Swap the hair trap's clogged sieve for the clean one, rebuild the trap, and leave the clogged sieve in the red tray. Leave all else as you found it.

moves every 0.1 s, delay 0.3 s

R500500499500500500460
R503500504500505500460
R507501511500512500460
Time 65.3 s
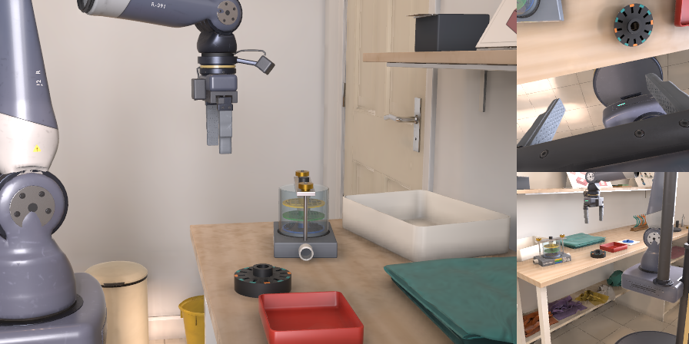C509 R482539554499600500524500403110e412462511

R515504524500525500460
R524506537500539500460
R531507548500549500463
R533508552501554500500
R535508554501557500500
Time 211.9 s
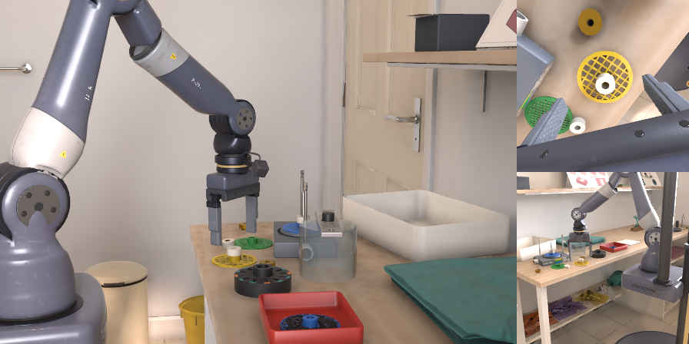C509 R488585576500600500446500416102e439470535

R509503534500482500460
R509502534501482500460
R508502532501483500468
R506502524501487500500
R503501514500492500500
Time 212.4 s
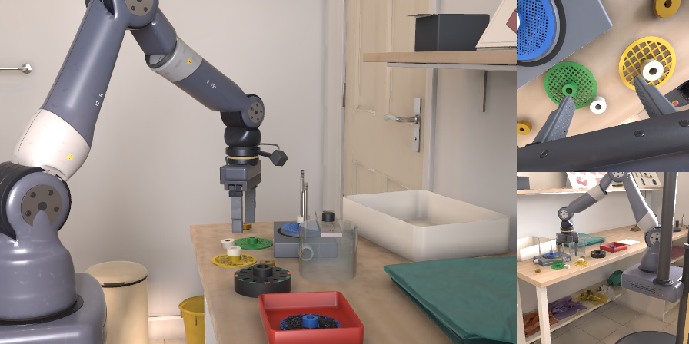C509 R492584593500600499478499403076e444476545

R502499507500496499500
hold
R499499499
hold
R499500499501500500494
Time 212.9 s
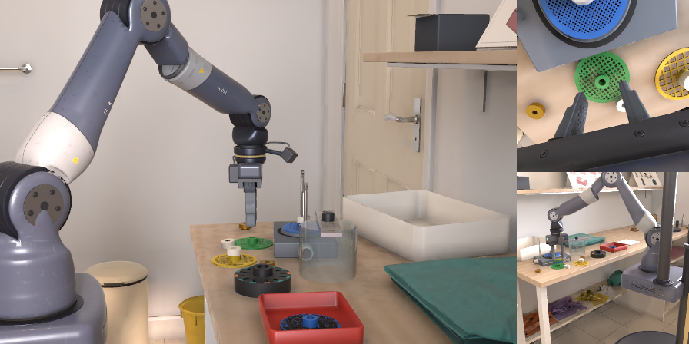C509 R496585605500600499498499400044e447481552

R500504499
R501509498
R501517498
R500521498
R500519499
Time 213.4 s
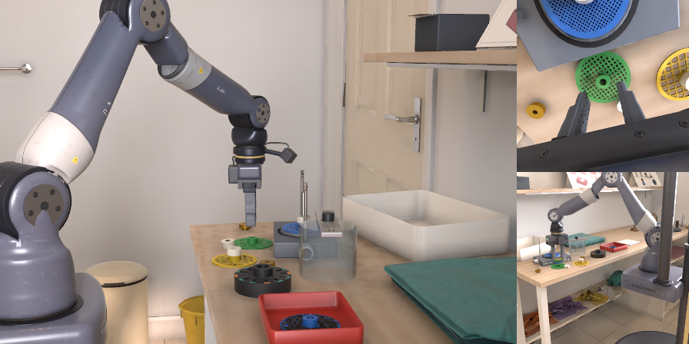C509 R495586605500600500498500400038e447481552

R500512499
hold
hold
hold
R499499499500499500477
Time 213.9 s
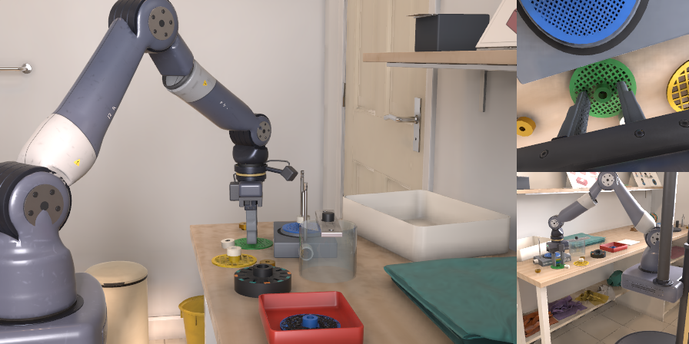C509 R496595604500600500498500400038e450484555

hold
hold
hold
hold
hold
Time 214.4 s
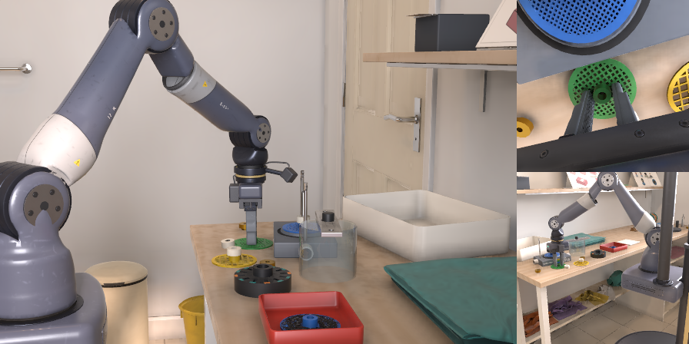C509 R496596604500600500499500400022e450485555

hold
R500499503500500500490
R499499506
R498499508
R497499509
R498499509
R499499507
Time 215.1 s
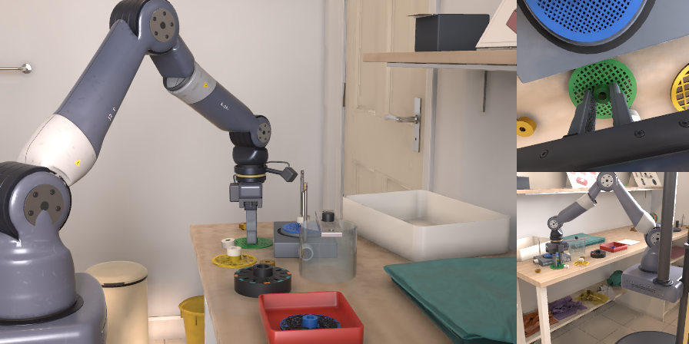C509 R496596606500600500499500400020e451485556

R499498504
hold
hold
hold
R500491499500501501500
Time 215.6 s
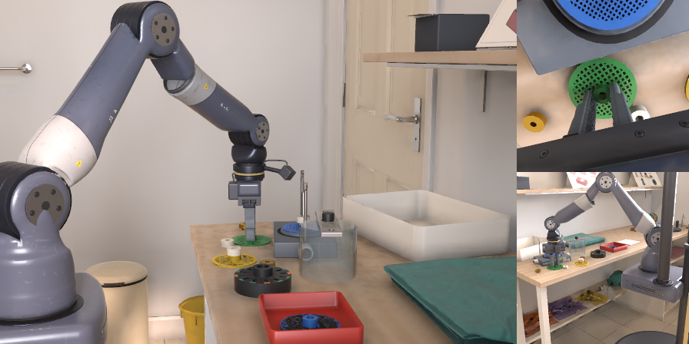C509 R495595610500600500499500400020e450487558

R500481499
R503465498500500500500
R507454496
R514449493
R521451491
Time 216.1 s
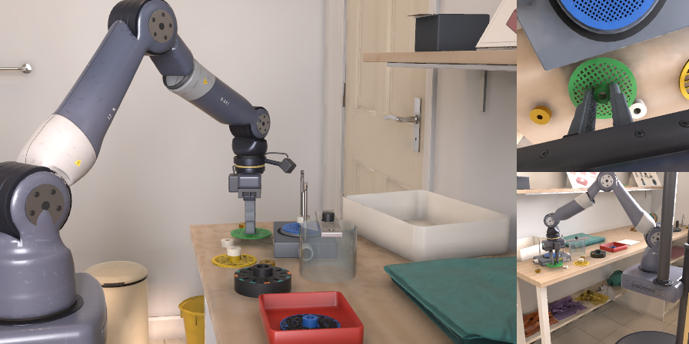C509 R495590610499600500498500400020e450485557

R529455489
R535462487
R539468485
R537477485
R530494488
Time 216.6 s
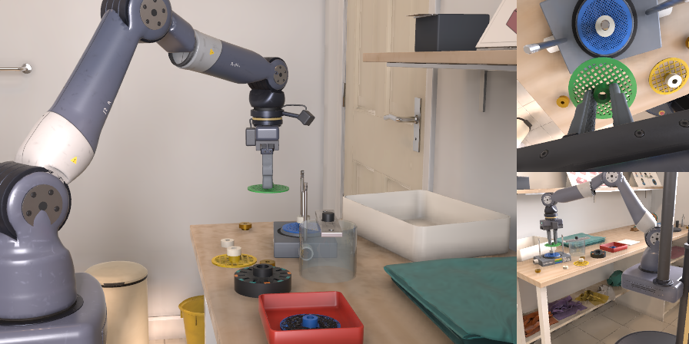C509 R506564606500600500499500400020e448480550

R520511492
R510518495
R503516498
R499510499
R499503499
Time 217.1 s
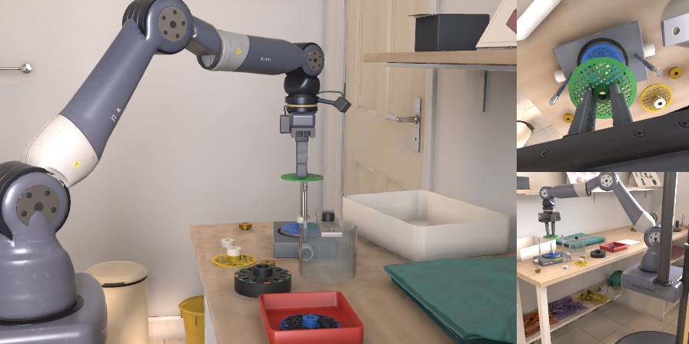C509 R522561601499600500499500400020e457485549

hold
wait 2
R499501499
R499503499
R499504499
R499505499
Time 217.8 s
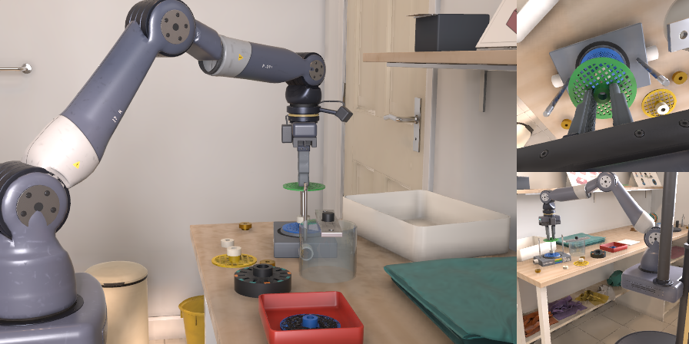C509 R523564601500600500499500400020e458486549

R499505499
R500504499
R500504499
R499503499
R499501499
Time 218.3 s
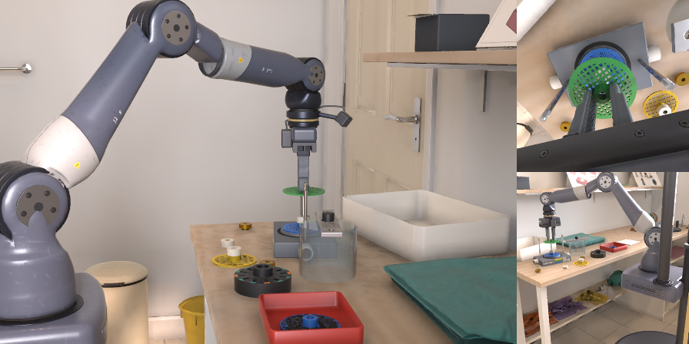C509 R522567601500600500499500400020e459487549

hold
hold
R500505498
R500511498
R499519499
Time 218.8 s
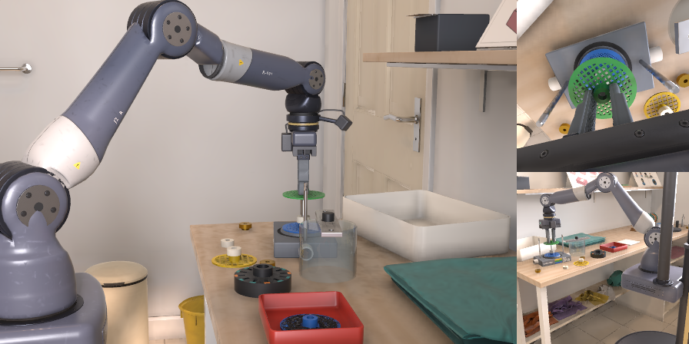C509 R522569601500600500499500400020e459487550

R499523499
R499520499
R500512499
R500505499
hold
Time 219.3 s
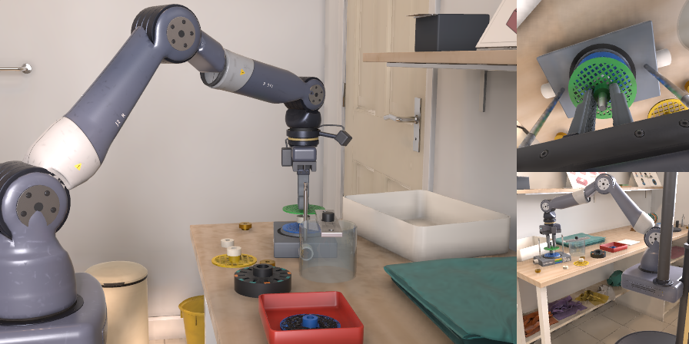C509 R522577601500600500499500400020e460489551

hold
R499500499500500500518
hold
hold
hold
hold
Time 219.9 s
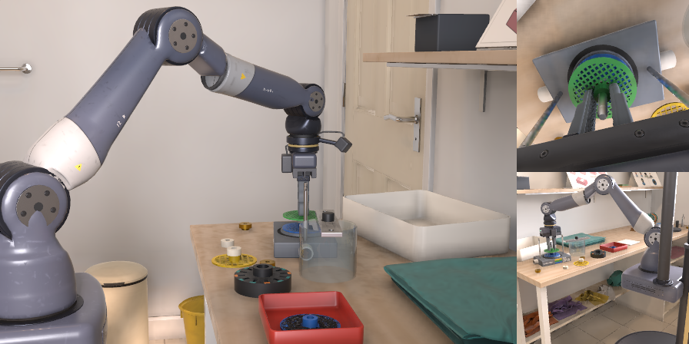C509 R522580601500600500499500400024e461490551

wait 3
R500491499
R500481499
R499466498501501499500
R498454498500502500500
R497448498500504500500
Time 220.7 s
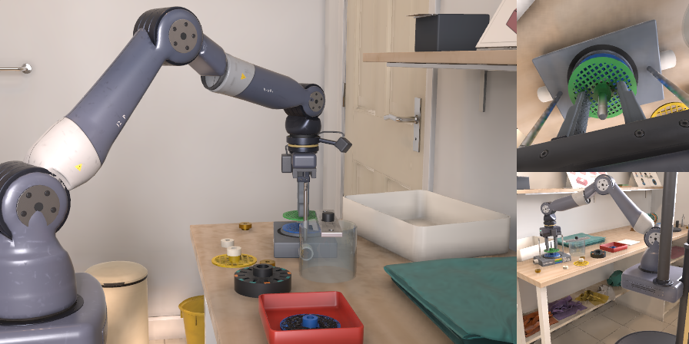C509 R523579601500600500499500400038e461489551

R493450499500506500500
R484464498500509500500
R475484498500510500510
R468508497500509500500
R464527497500508500500
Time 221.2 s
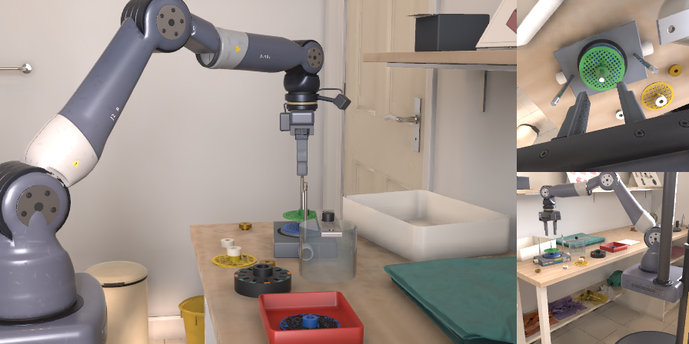C509 R521556600500600500493500400038e456484548

R464539497500507500500
R466542497501506500500
R467542497501506500500
R467541497500506500500
R468540497500505501500
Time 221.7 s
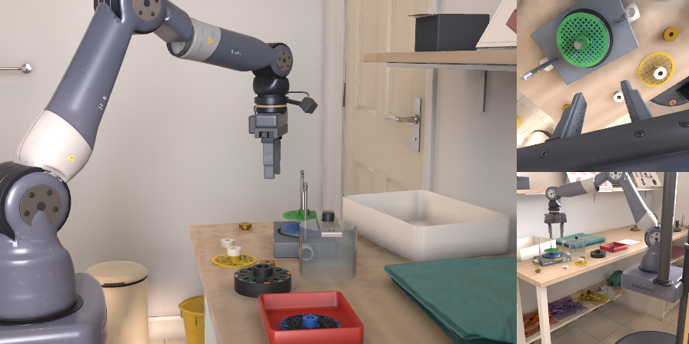C509 R505562600500600500477500403048e446476544

R470538498500505501500
R477529498500504500500
R485518498
R492507498501501500500
hold
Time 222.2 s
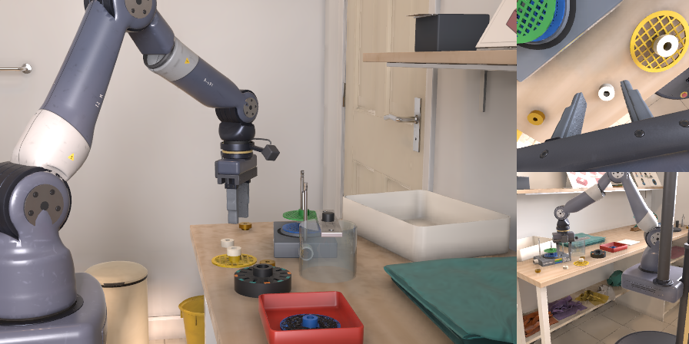C509 R487584599500600500467500406048e442476547

R500499499
hold
hold
hold
R499504504
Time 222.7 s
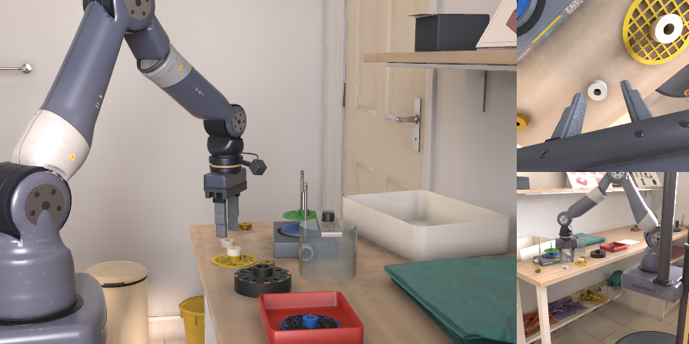C509 R483589598500600500464500407048e441476548

R498510509500500500494
R498515507
R500515502
R500510499
hold
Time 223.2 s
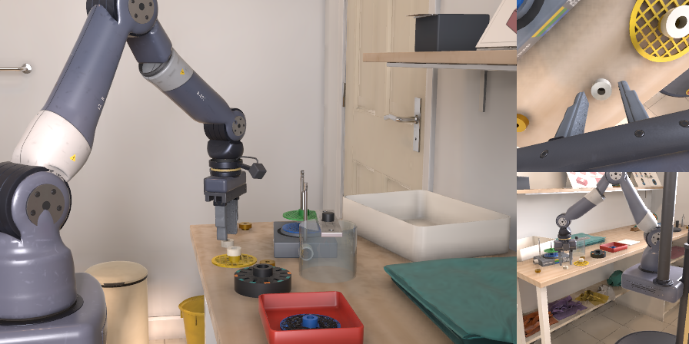C509 R483593601500600500464500407042e442478550

hold
hold
R500499499500500500479
hold
hold
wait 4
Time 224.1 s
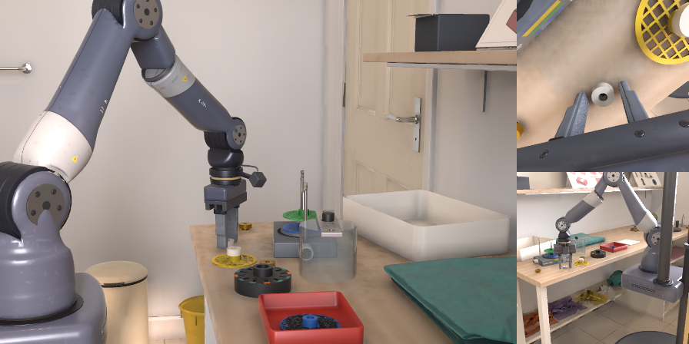C509 R483596601500600500464500407042e444480553

hold
hold
hold
R500491499500500500490
R502481499
R513470499
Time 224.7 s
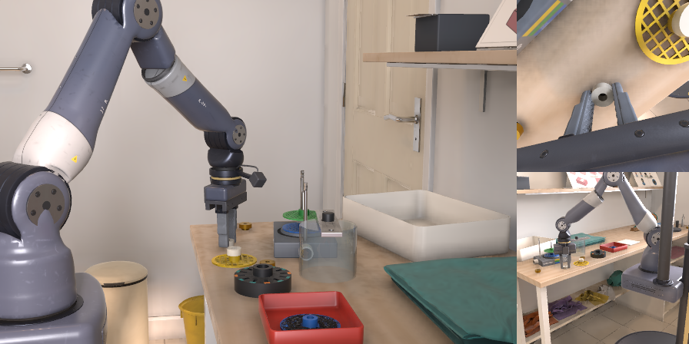C509 R483596601500600500464500407027e444480553

R525464498
R536462498
R541464498
R544466498
R543466499
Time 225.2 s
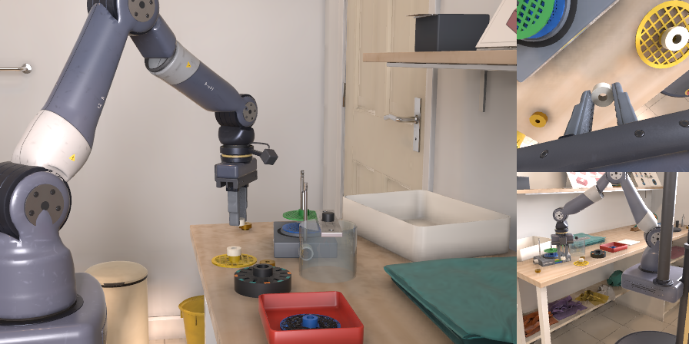C509 R491583601500600500465500407027e443477549

R543466499
R541469498
R533480498
R523492499
R512505499
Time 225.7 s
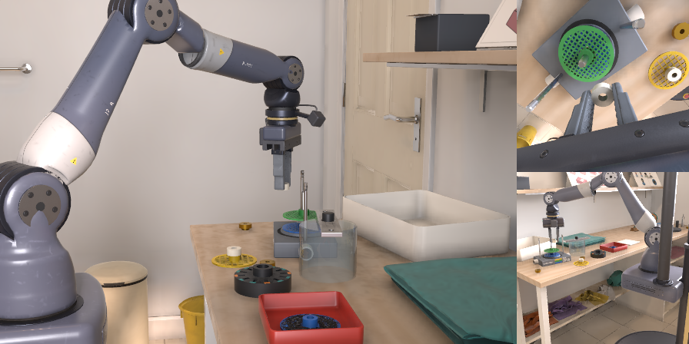C509 R514564601500600500465500406027e452481547

R504513499
R500510499
R499503499
hold
hold
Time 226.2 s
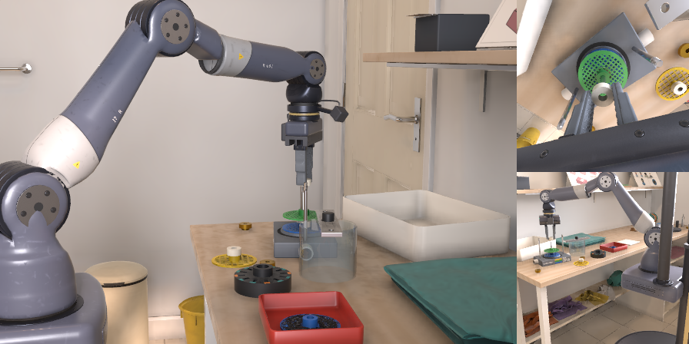C509 R523564600500600500465500406027e458486549

R499500499
R499502499
R499504499
R498505499
R498504499
R499504499
R500505499
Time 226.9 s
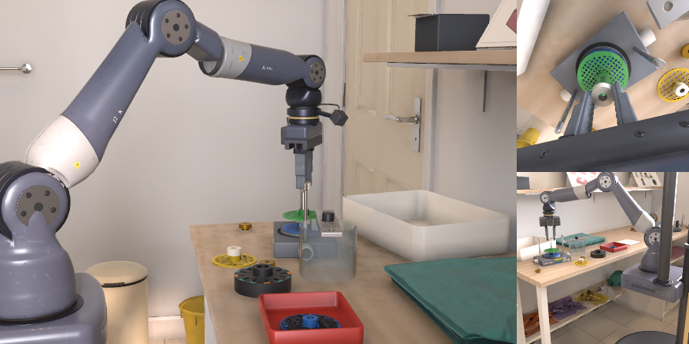C509 R523566601500600500465500406027e458486549

R500504499
R499502499
R499500498
hold
hold
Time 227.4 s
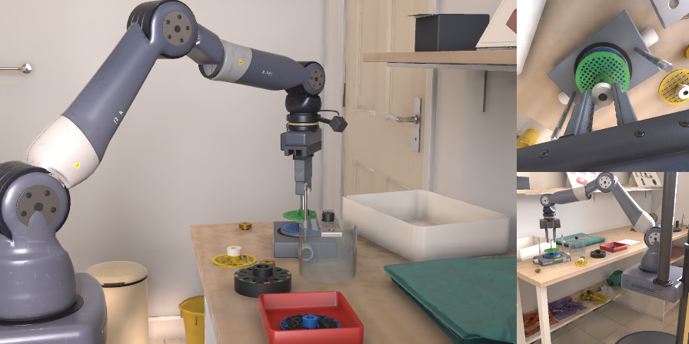C509 R523569601500600500465500406027e459487550

hold
R499507499
R499515499
R499518499
R499515499
R499509499
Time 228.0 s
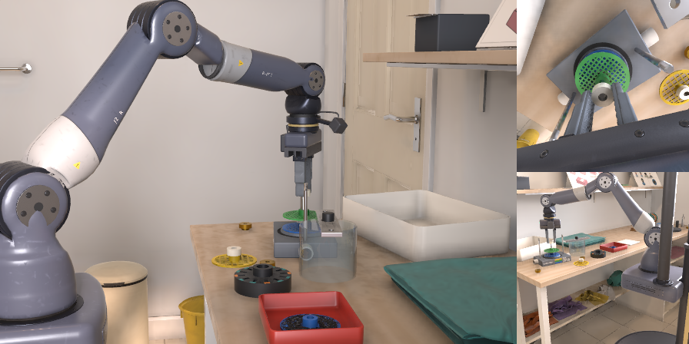C509 R523570600500600500465500407027e459487550

hold
hold
R500500499500500500515
hold
hold
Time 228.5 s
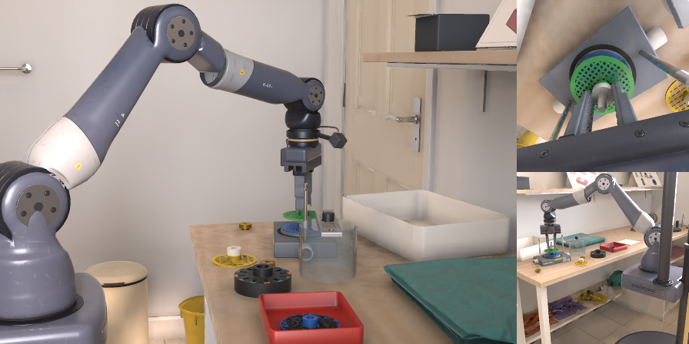C509 R523577601500600500465500407027e460489551

R499498499
hold
hold
hold
R500492499
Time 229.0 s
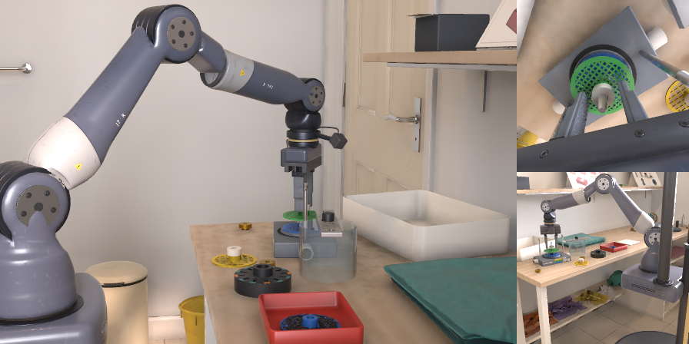C509 R523577601500600500465500407042e460489551

R500482499
R499468498500501500500
R498457498500503500500
R495452496500505500500
R491455492500507500540
R483470486500509500540
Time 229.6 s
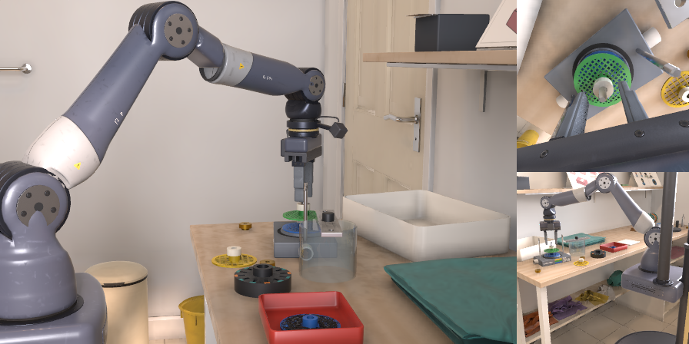C509 R523569601500600500464500407042e459487550

R475491480500509500540
R471512477500508500540
R470526476500507500540
R470534476500506500539
R470536476500506500500
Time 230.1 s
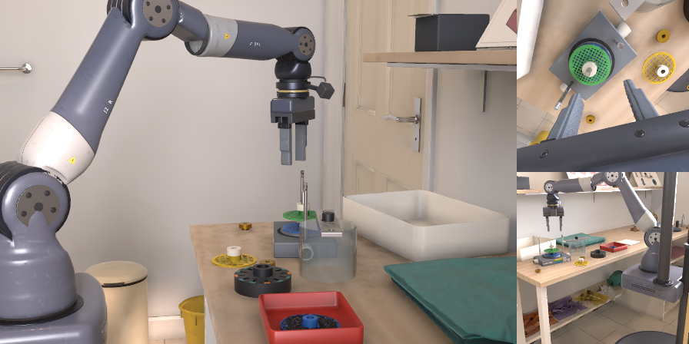C509 R516552595500600500452500412060e450478543

R471536477500506501500
R471536477500506501500
R472536478500506500500
R474533480500505500500
R481524485500503500500
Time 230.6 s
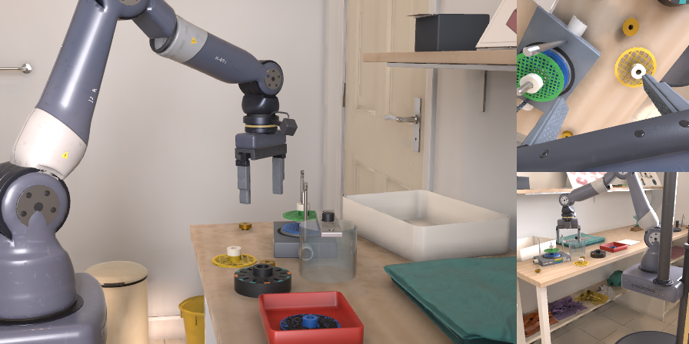C509 R500570583500600500441500419105e441471536

R488515490500502500500
R494507495
hold
R500499499
hold
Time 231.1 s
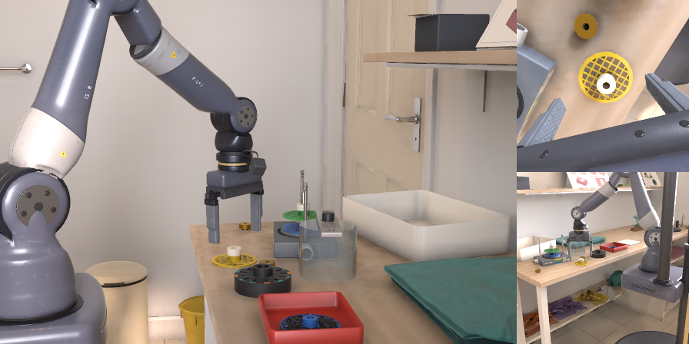C509 R488585574500600500435500424108e439470534

hold
hold
hold
R500500500
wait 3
R500505499500500500493
R499511498
R499518498
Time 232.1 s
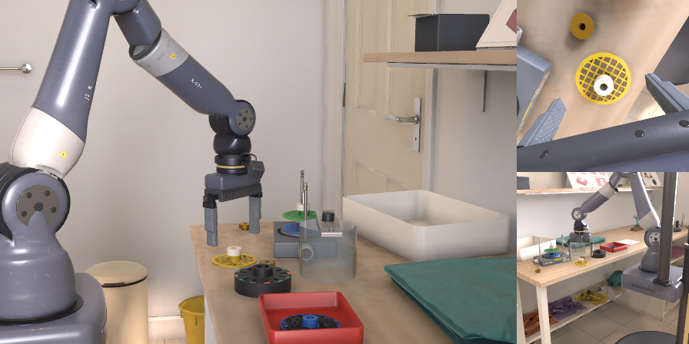C509 R487586574500600500435500424108e439470534

R500522499
R500520500
R499513499
R499506499
R500501499
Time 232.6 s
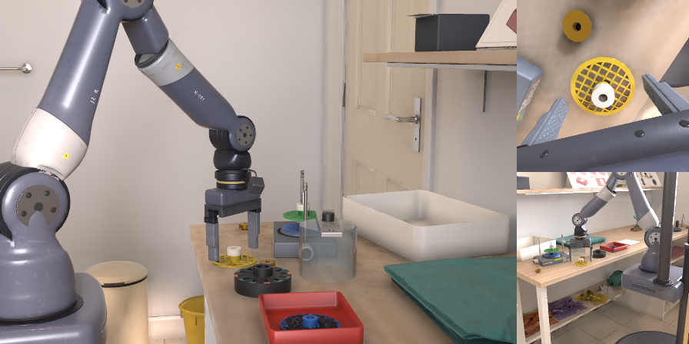C509 R487594573500600499435499424101e443472537

hold
hold
R500500499501500500475
hold
hold
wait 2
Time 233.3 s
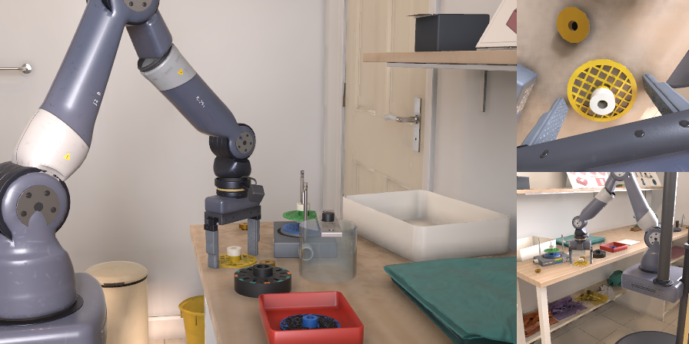C509 R487597573499600500435499424099e445474539

R500500500
hold
R500500500500500499490
hold
hold
hold
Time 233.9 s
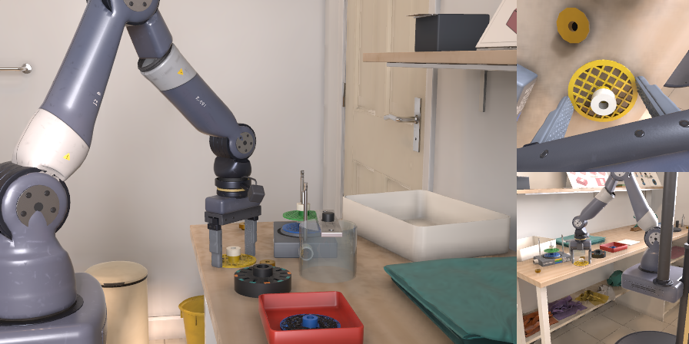C509 R487597573500600500435500424084e445474539

R500495499
R500488499
R501477500500501500500
R503468502
R508459505500502500500
R512455509
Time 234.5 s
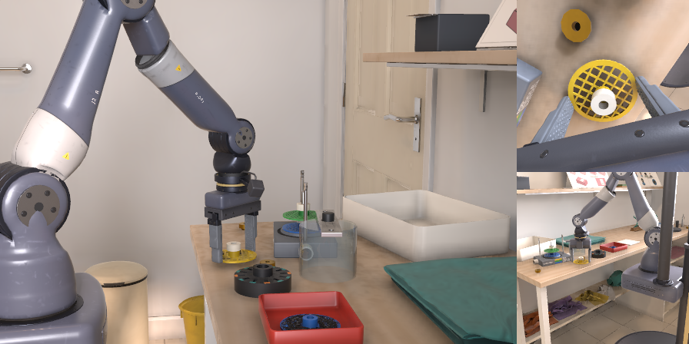C509 R487593574500600500435500424084e443473538

R516458512500502500500
R520465514
R524470517500501500500
R526474519500501500500
R527476521501502500500
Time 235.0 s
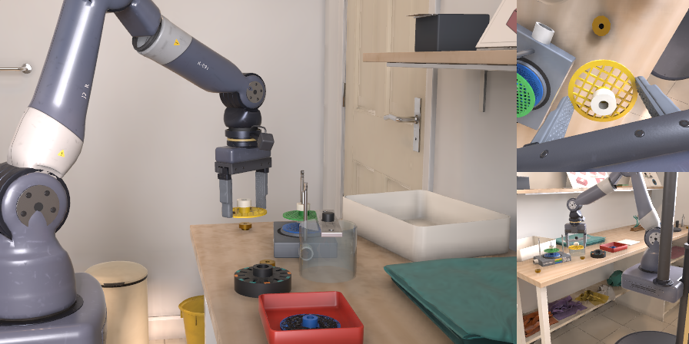C509 R494572578500600500432500426084e437469533

R528478522
R529478522500501500500
R529480521500501500500
R527487520
R524495518500502499500
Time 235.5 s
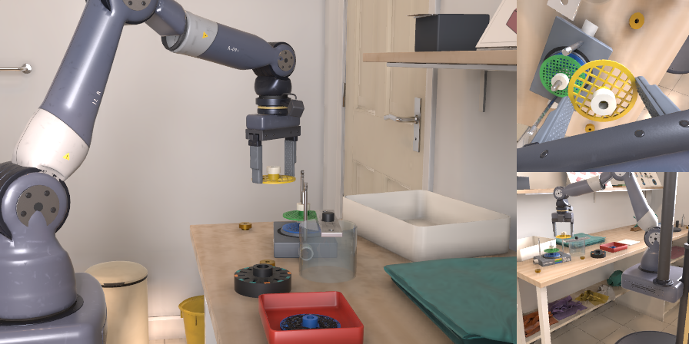C509 R509558590500600500431500428084e445473538

R519505514
R512514509
R506519504501501500500
R503519501
R501517500
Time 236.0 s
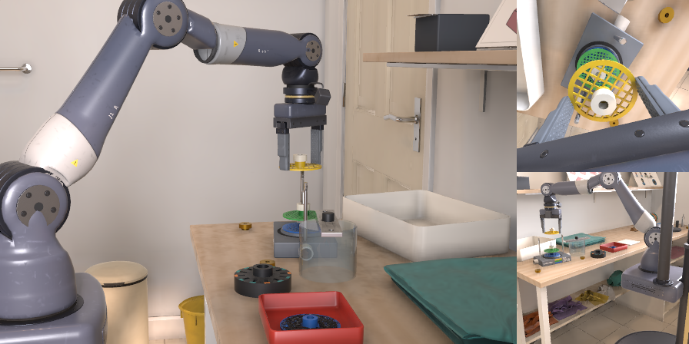C509 R522556600500600499429500430084e455483547

R499512499
R499506499
hold
hold
hold
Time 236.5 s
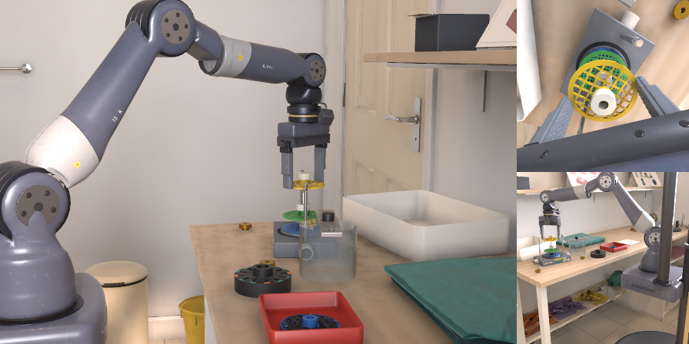C509 R523565601500600500428500430084e458486549

hold
hold
R499499498
hold
hold
R499499499
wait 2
R499501499
R499503499
R499504499
R499504499
R500505499
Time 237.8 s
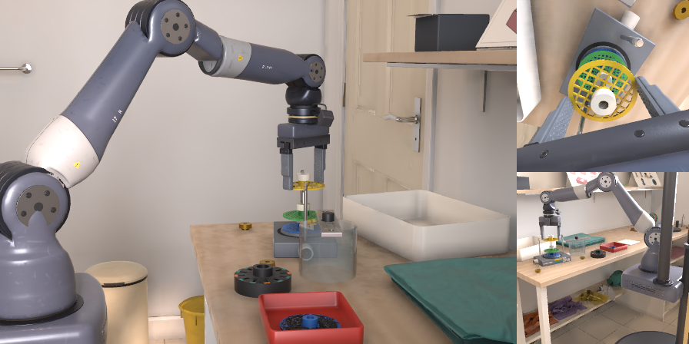C509 R523565600500600500428500430084e458486549

R500505499
R500504499
R499503499
R499504499
R499505499
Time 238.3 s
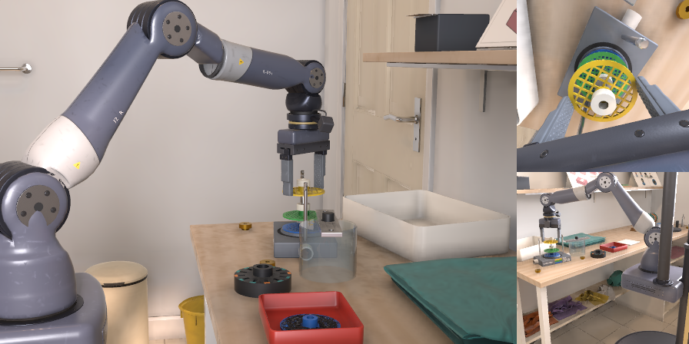C509 R523568601500600500428500430084e459487549

R499505499
R499504499
R499504499
R499505499
R499504499
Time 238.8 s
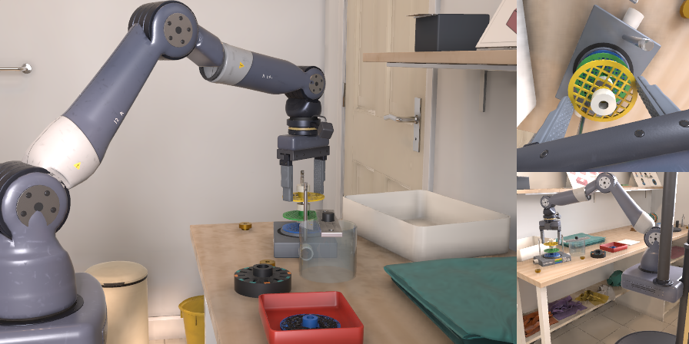C509 R523571601500600500428500430084e459487550

R500503499
R500502499
hold
R499499499
hold
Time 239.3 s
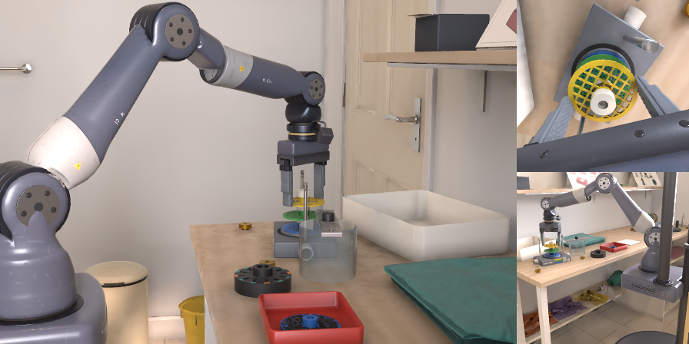C509 R523574601500600500428500430084e460488550

hold
R499499499500500500518
hold
hold
hold
hold
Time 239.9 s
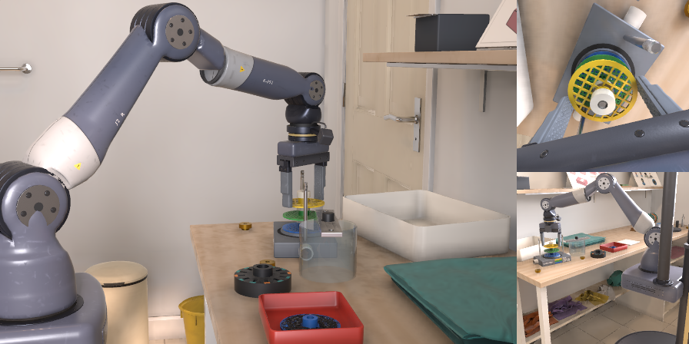C509 R523574601500600500428500430091e460488550

hold
R500491499
R500480498500499500500
R499465497500495500500
R499454496500490500500
R501452490500486500500
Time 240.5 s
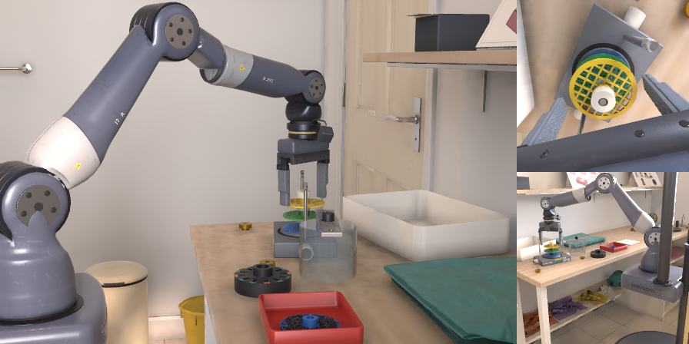C509 R523572601500600500429500430102e460488550

R502458483500483500460
R504471473500481500460
R505485465500481500460
R506501457499482500460
R507512452499482500462
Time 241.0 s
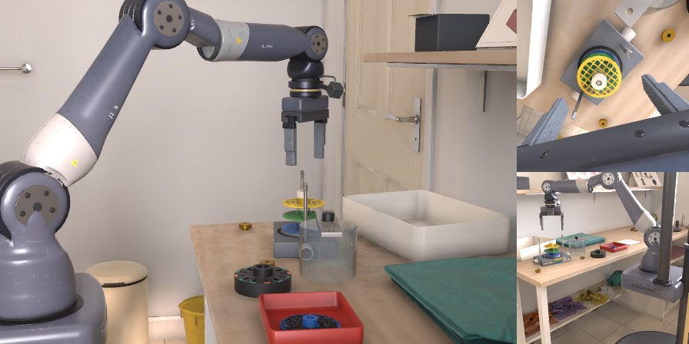C509 R524550596500600500447500415095e456483546

R508519450500483500500
R508523451500485500500
R508524451500485500500
R507522454499486500500
R505516464499489500500
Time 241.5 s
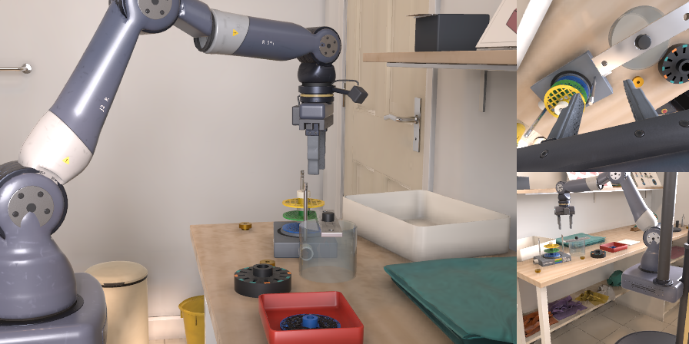C509 R528554572500600500478500402050e454477534

R503510478500493500500
R501505489
hold
hold
hold
